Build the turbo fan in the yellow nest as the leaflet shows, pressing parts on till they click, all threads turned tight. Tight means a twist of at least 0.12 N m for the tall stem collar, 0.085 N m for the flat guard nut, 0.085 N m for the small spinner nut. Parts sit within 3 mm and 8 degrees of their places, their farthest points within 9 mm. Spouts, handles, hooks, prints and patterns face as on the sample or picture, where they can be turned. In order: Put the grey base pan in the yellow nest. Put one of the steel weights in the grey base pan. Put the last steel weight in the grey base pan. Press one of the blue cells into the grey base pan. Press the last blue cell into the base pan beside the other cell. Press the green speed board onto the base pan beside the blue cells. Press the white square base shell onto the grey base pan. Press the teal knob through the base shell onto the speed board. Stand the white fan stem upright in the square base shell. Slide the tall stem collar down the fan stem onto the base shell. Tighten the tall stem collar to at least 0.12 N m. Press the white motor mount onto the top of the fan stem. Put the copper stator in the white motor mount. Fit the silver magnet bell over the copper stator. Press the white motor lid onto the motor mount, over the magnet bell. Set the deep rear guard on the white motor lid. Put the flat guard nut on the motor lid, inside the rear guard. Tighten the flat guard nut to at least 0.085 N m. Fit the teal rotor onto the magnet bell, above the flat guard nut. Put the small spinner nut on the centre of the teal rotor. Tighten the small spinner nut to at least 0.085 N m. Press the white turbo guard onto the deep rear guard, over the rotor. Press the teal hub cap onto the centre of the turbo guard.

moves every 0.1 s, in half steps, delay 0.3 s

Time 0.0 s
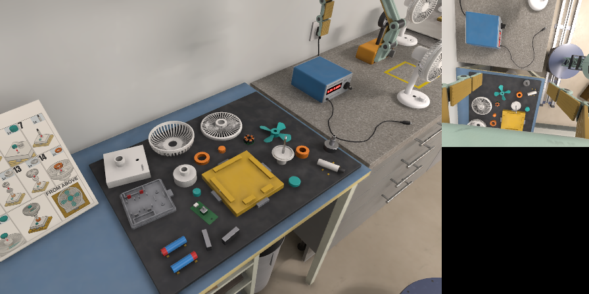C544 R586600452500600500558500418176e646441384

hold
R500504500
R500516500e500516500
R500532500e500532500
R500546500e499544502
R500552500e497546503
R500552500e497546503
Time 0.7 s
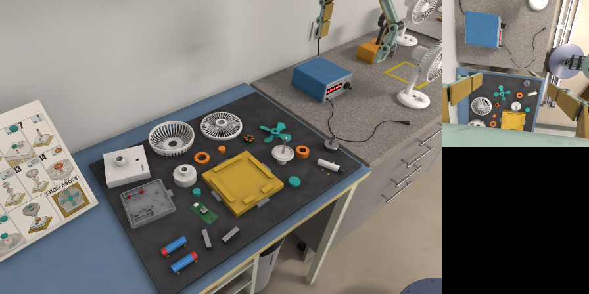C544 R586602452500600500558500418176e646441384

R500546500e500544500
R500542500e501542498
R500542500e500544500
R500544500e500544500
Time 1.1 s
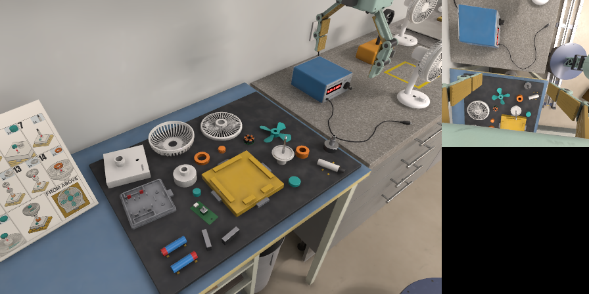C544 R586613452500600500558500418176e646451384

R500542500e501542498
R500540500e501542498
R500534500e504540495
R500520500e505528494
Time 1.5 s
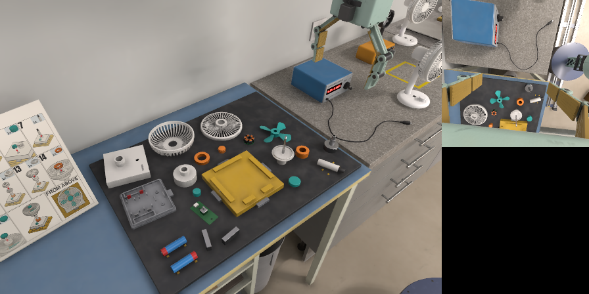C544 R586620452500600500558500418176e646460384

hold
hold
hold
hold
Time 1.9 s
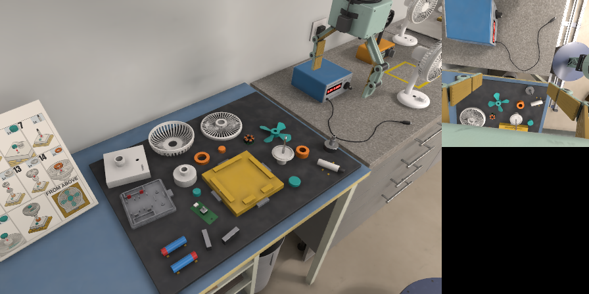C544 R586627452500600500558500418176e646468384

hold
R489502494500496500500
R476504486500492500500
R451508471500486500500
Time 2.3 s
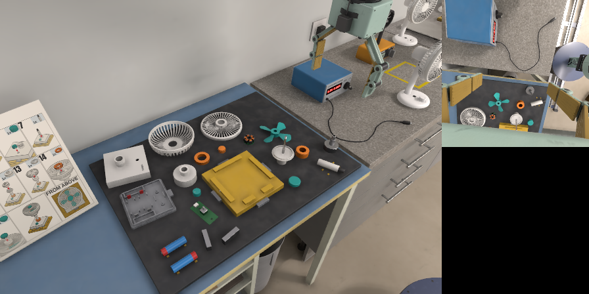C544 R586627452500600500558500418176e646468383

R433510459500480500462
R418512449500476500500
R410512446500472500500
R406512445499472502500
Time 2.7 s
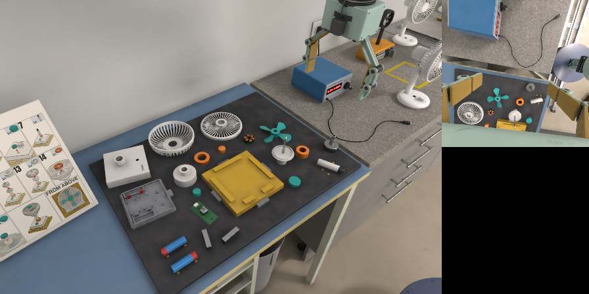C544 R581628450500600500562500422176e644469383

R406514445499472502500
R407512446500472503500
R409512445499472504500
R407514443497472503500
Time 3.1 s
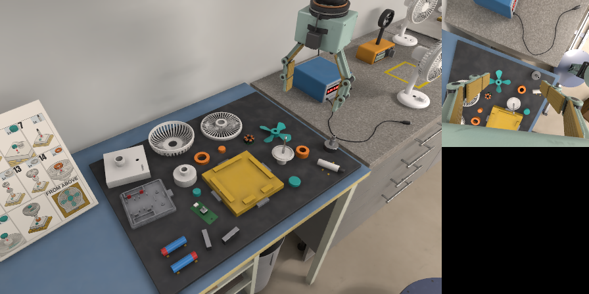C544 R563630439501600500576499435145e633472379

R406514445497472503500
R406514445499472504500
R407512446499472504500
R407514446499472504500
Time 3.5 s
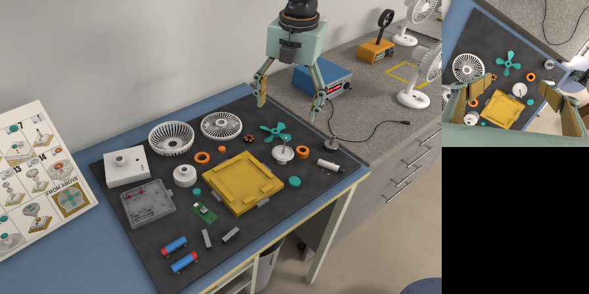C544 R544633428501600501587499451138e621477374

R406516445497472503500
R409518445497472503500
R407520446499472504500
R409524445499472504500
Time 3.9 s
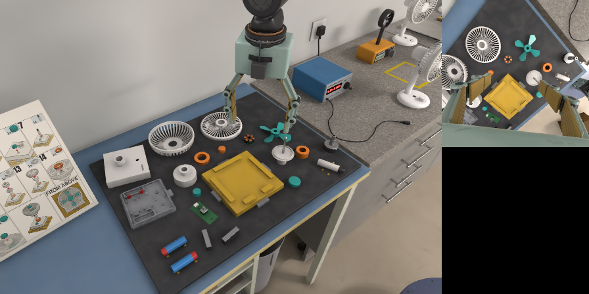C544 R522636415502600500596499472138e609484370

R407524446499472504500
R409526447499472504500
R409524447499472504500
R407524446499472504500
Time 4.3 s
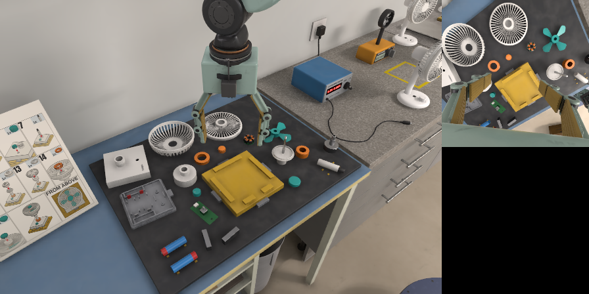C544 R502640403502600500600499493138e596493365

R407524446500472503500
R407526446500472503500
R407526446499474504500
R407526446499474504500
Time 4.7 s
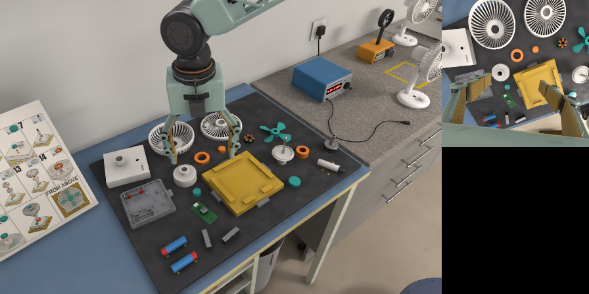C544 R483645392502600500599498513138e583504360

R409524447499472504500
R414524451499474504500
R426520458499478504500
R444516468499484504500
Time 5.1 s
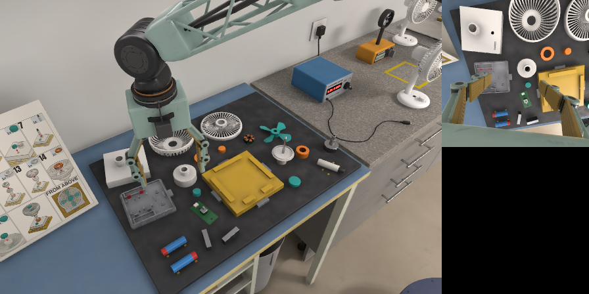C544 R467649382502600500595498530138e570519354

R464510481499490504500
R482504493
R493500499499498504500
R499500502
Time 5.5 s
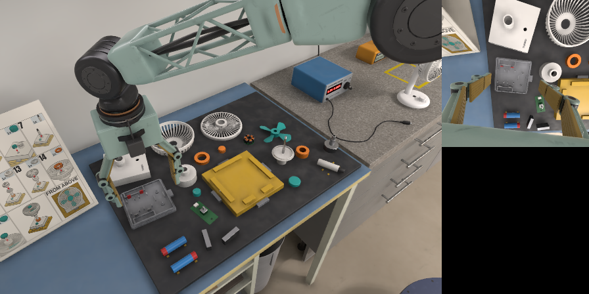C544 R451653373502600501589498546138e560534349

hold
hold
hold
hold
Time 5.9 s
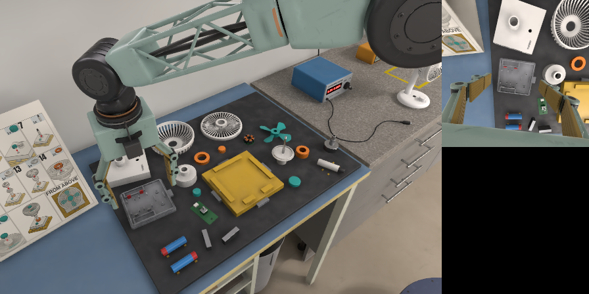C544 R449654372500600500588500548138e559535349

hold
R500514500
R500528500
R500536500
R500532500
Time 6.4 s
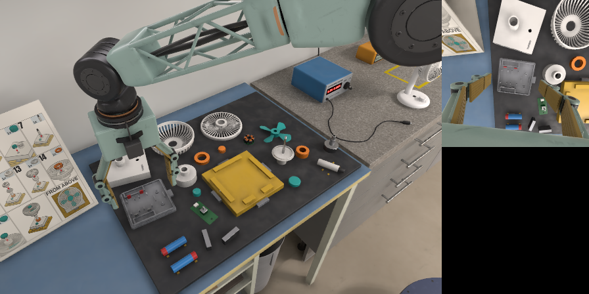C544 R449654372500600500588500547138e560535349

R500524500
R500518500
hold
R500502500
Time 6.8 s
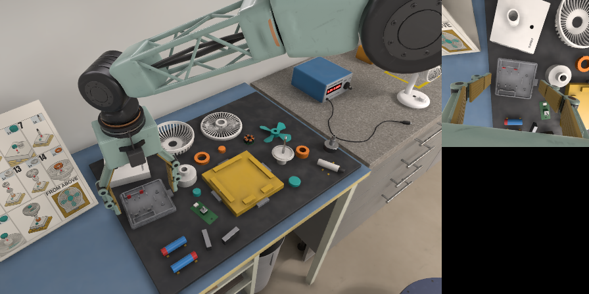C544 R449661372500600500588500547138e559537349

hold
R500500500500498500468
hold
hold
hold
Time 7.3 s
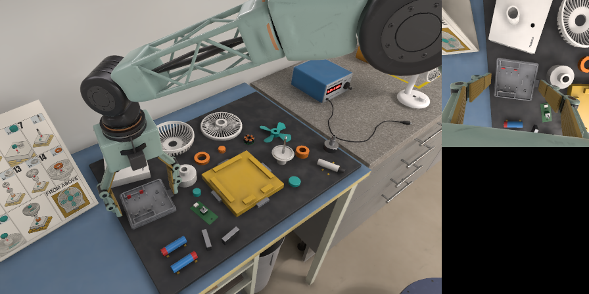C544 R449662372500600500588500547138e558538350

hold
hold
hold
hold
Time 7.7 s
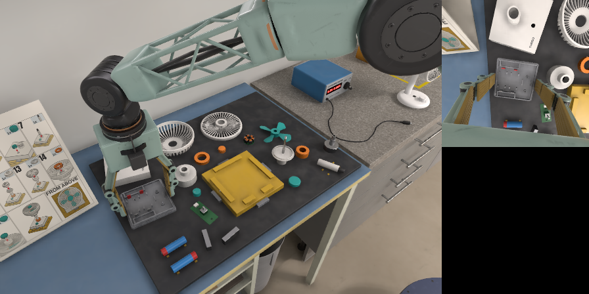C544 R449662372500600500588500548111e558538350

R500494500500502500500
R503484500
R513464503500508500500
R525448507500518500500
R546442513498530499500
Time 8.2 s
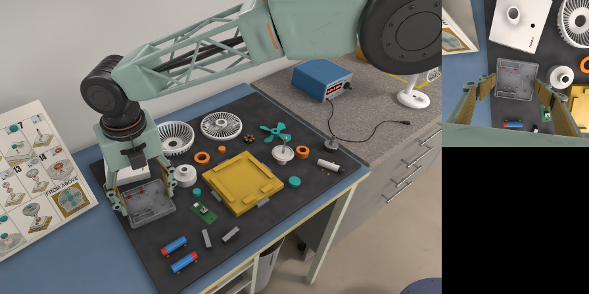C544 R449662372500600500588500547110e558538350

R565448518498542499500
R584464523500552497500
R592478525500558497500
R597492529498562496500
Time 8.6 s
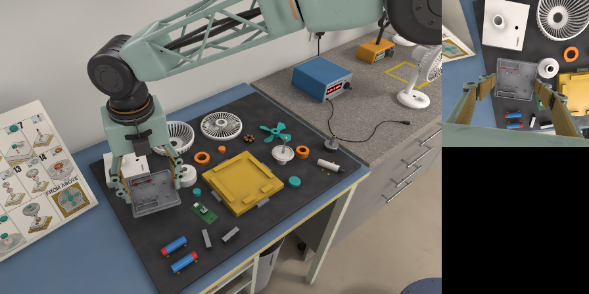C544 R456652374499600500594501533110e563528350

R598498528498564496500
R600502529499566494500
R600504529501566496500
R600508529501564496500
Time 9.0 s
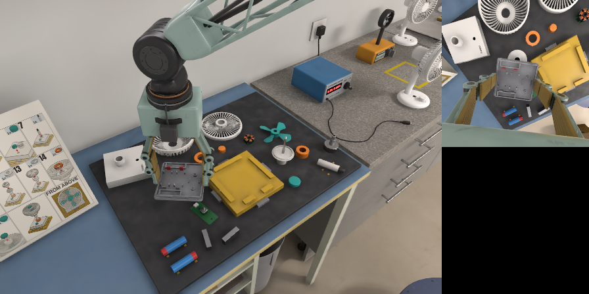C544 R475648379498600500600502490110e576510352

R600512529499564494500
R591516527499560494500
R579518523499552494500
R559516516500538497500
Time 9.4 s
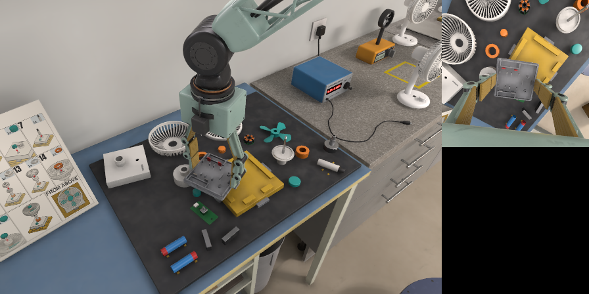C544 R493649384498600500587502450110e588497355

R538512510500524497500
R516506505
hold
hold
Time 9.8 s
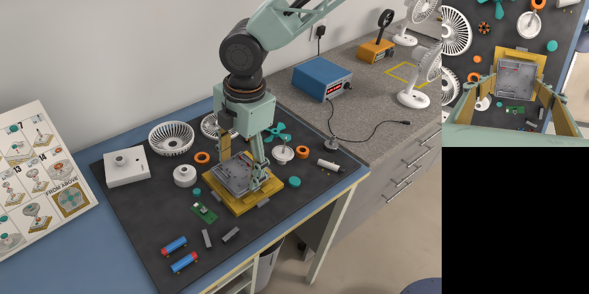C544 R511653389499600500561501421110e595491358

hold
R500500500500502500500
hold
R500500500500500500500
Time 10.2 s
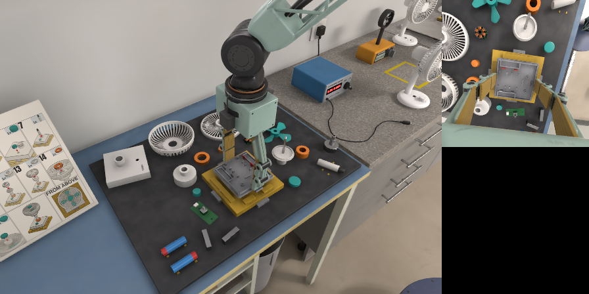C544 R512653390500600500559500419110e595491359

hold
hold
R500512500
R498522499
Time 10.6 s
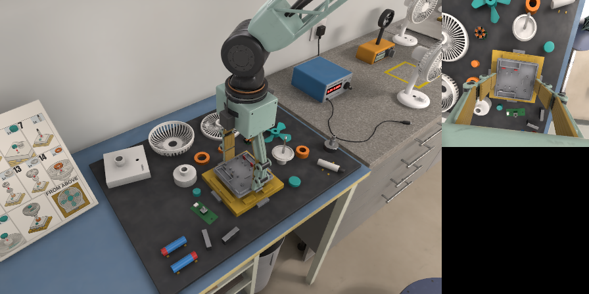C544 R512653390500600500558500419110e595491359

R498528499
R500520500
R500512500
R500512500
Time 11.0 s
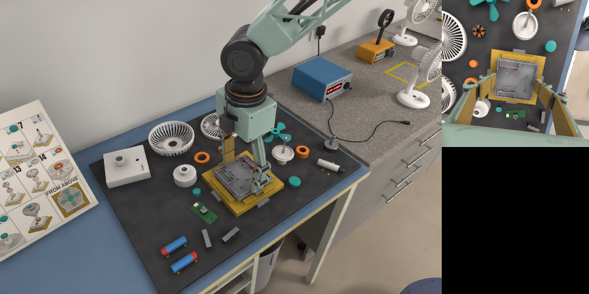C544 R512656389500600500559500419110e594492359

hold
hold
R500518500
R500526500
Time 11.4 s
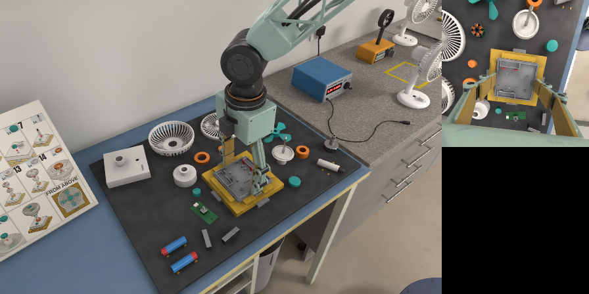C544 R512658389500600500559500419110e593493360

R500530500
R500532500
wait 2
R500540500
R500546500
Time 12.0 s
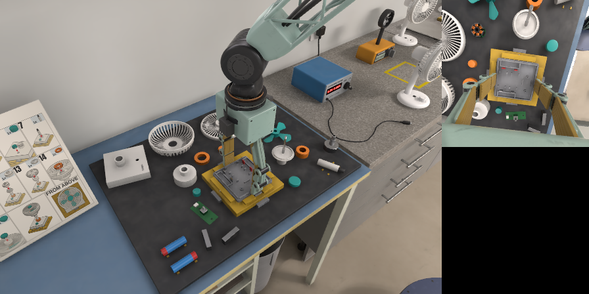C544 R512658389500600500559500419110e593493360

R500546500
R500546500501500498500
hold
hold
R500522500
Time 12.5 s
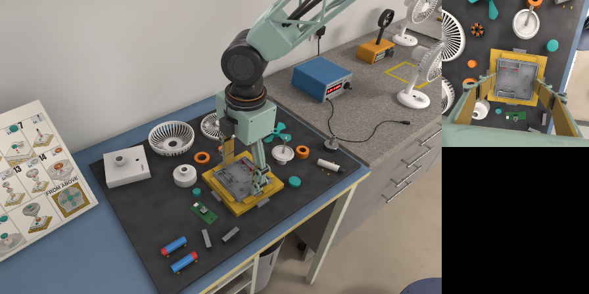C544 R512658390500600500559500419110e593494360

R500502500
R500498500
R500496500
hold
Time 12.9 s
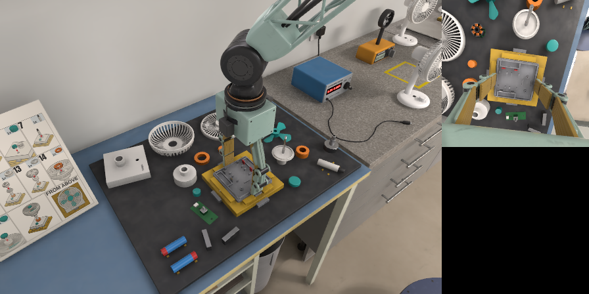C544 R512658390500600500559500419110e593493360

hold
R500500500500500500500
hold
hold
hold
R500500500500500500512
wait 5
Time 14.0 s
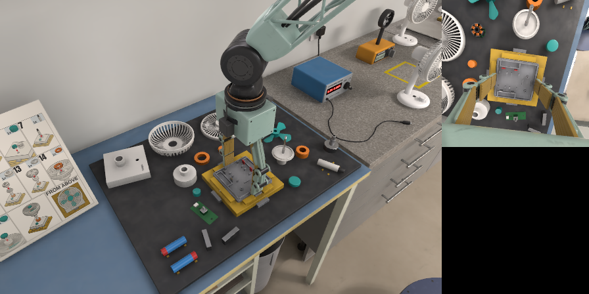C544 R512658390500600500559500419110e593493360

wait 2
R500492500
R501482498
R499472492500506500500
R495468483500516500460
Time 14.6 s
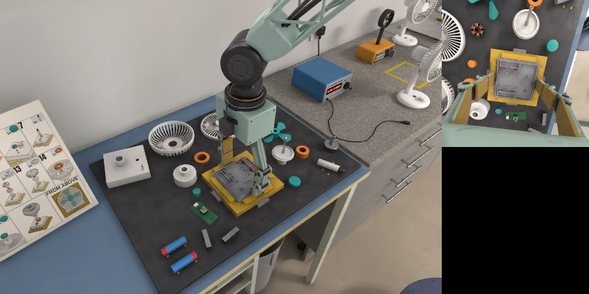C544 R512658390500600500559500419122e593493360

R492472468500532500460
R493480454500544500460
R491490441500556500460
R487492436500562500460
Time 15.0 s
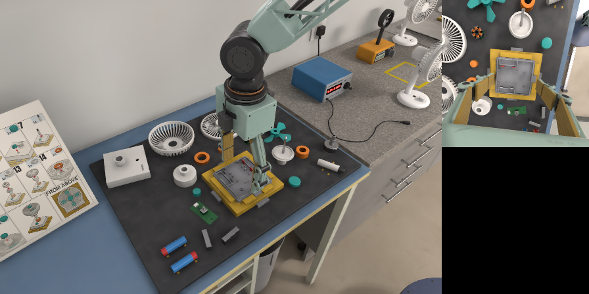C544 R511652387500600500552500415118e595491358

R487494433498564499470
R487496433498564499500
R487498433498564499500
R487500433499564502500
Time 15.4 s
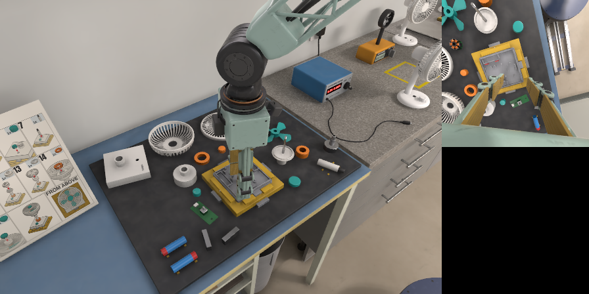C544 R509650375500600501514501401062e596488351

R488504434499564502500
R489510437499564502500
R489518440497560500500
R490522446497552500500
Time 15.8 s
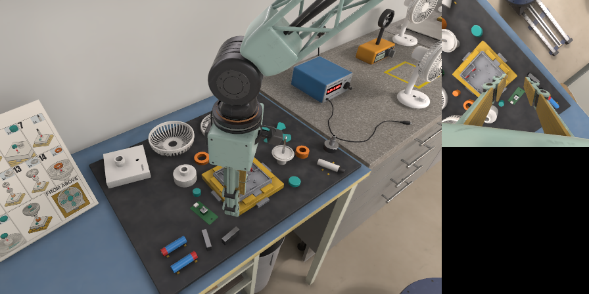C544 R506649361500600501467501405054e594488343

R493518461497540500500
R496512473497524500500
R499506489497512500500
hold
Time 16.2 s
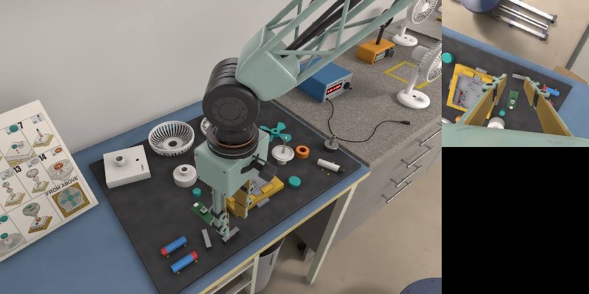C544 R504653349500600501432501426054e591489337

hold
hold
hold
hold
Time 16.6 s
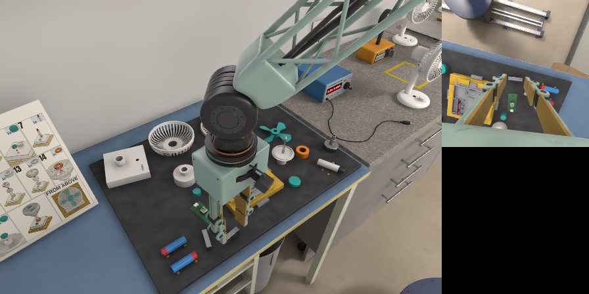C544 R504654347500600500426500432054e590490335

hold
R500520500
R498536499502498501500
R498540499
R501524498
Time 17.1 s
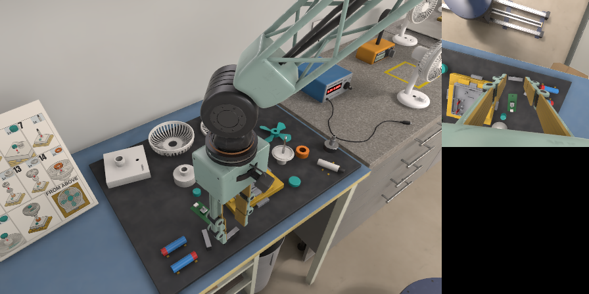C544 R504654347500600500427500432054e590490335

R500512500
hold
hold
R500500500500500500488
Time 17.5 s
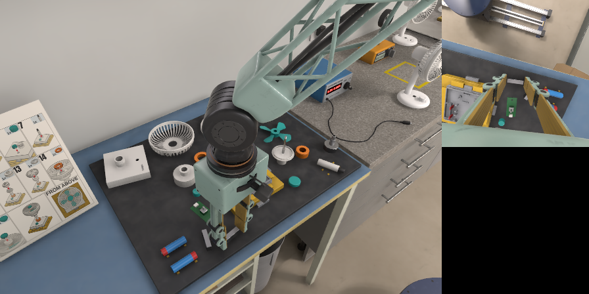C544 R504661347500600500427500431054e587493335

hold
hold
hold
hold
hold
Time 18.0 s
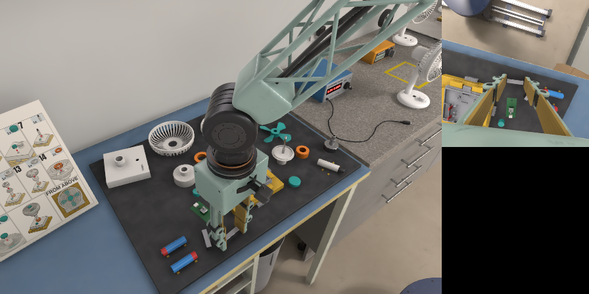C544 R503661347500600500427500431050e587494335

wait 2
R500492500
R502482501
R502468507500496500500
R503458512500490500500
R506454531498478499500
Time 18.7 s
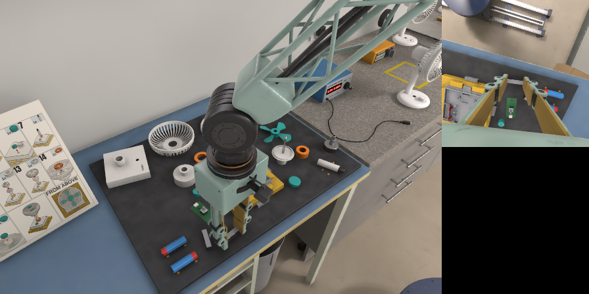C544 R503661347500600500427500432047e587493335

R512458548498464499500
R519468569498448499500
R523474580500438500500
R524486588503434500500
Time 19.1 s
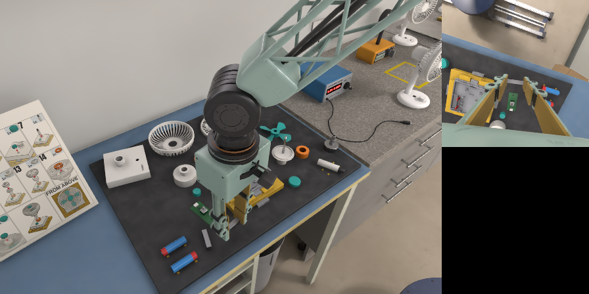C544 R504654349499600500431500428047e591489337

R524494588503432500500
R523498590503432500500
R523498590503434500500
R524500588503434500500
